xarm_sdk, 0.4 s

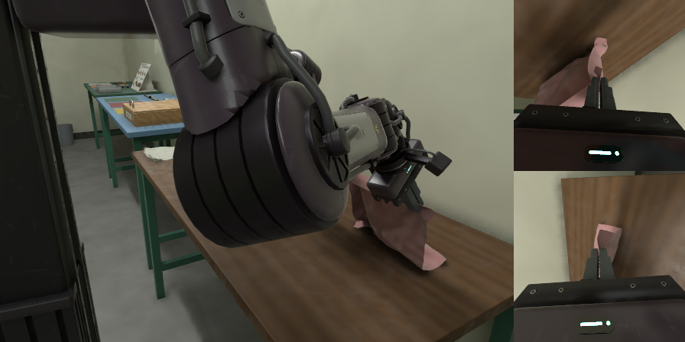R 529 -91 176, 62 10 -77, -73 -28 -62, 2. L 499 96 177, 61 9 -79, 45 78 43, 2. Base. Camera 51 -548 446, 32 89 -33, 94 -34 0
right.set_servo_cartesian([529.2, -91.4, 175.9, -141.1, -5.7, -73.4])
right.set_gripper_position(15)
left.set_servo_cartesian([499.1, 96.2, 177.0, 151.4, 25.7, 136.8])
left.set_gripper_position(18)
base.move(0.0, 0.0, 0.0)

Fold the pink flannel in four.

right.set_servo_cartesian([500.1, -96.3, 141.0, -141.9, -5.2, -74.5])
right.set_gripper_position(6)
left.set_servo_cartesian([470.9, 92.1, 142.9, 153.4, 24.5, 137.7])
left.set_gripper_position(0)
